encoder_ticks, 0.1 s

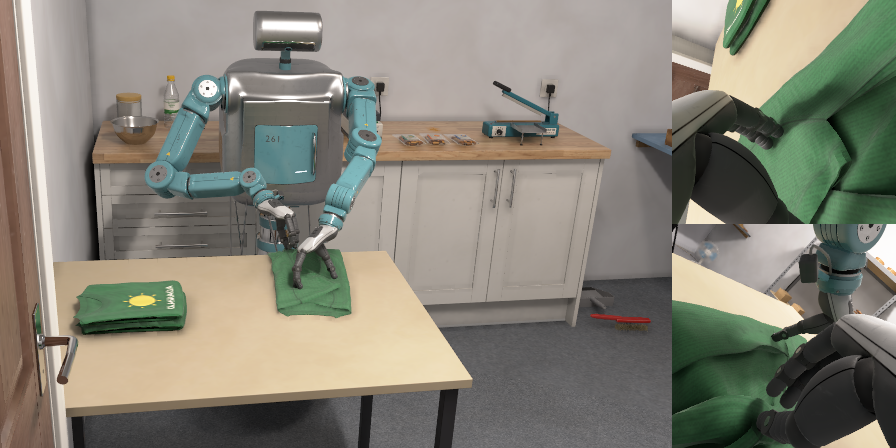R joints 37 32 -63 117 -5 -56 53, 489 -39 34, 37 17 -91, 83 39 41, 14, tips 15 33 124, 21 61 126, 4 61 125. L joints 78 -4 -80 27 82 -35 -46, 695 -3 19, 32 12 -94, -43 90 -3, 96, tips 16 13 123, 21 -107 124, 4 -106 125. Torso joints 277. Base. Camera 2483 -382 856, -91 22 -35, 21 98 5
2471,2408,1334,3378,1987,1406,2655,14,15,33,124,21,61,126,4,61,125,2938,2002,1138,2355,2977,1652,1525,96,16,13,123,21,-107,124,4,-106,125,277,0,0,2048

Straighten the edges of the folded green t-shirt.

2470,2408,1334,3381,1987,1403,2655,14,15,32,125,21,61,126,4,61,125,2940,1973,1156,2296,2996,1654,1482,96,15,13,123,21,-106,124,4,-106,125,277,0,0,2048
